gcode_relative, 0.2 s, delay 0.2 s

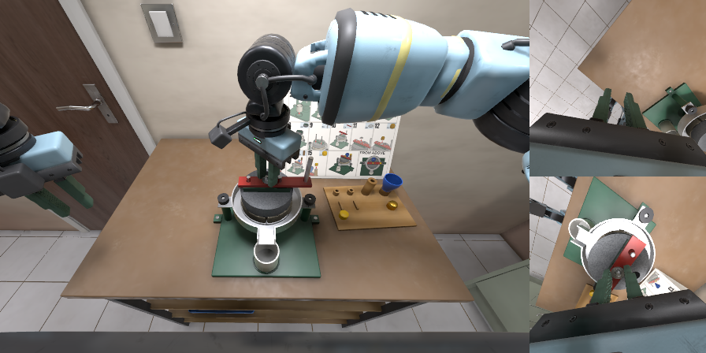R 458 -5 183, 0 0 -100, 71 70 0, 22. L 372 335 202, 0 0 -100, 52 -86 0, 24. Base. Head 0 47. Camera 182 0 478, 68 0 -73, 0 -100 0

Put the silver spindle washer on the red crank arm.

T1 G91 G1 X0.0 Y0.0 Z0.0 A0.0 B0.0 C0.0 S19.5
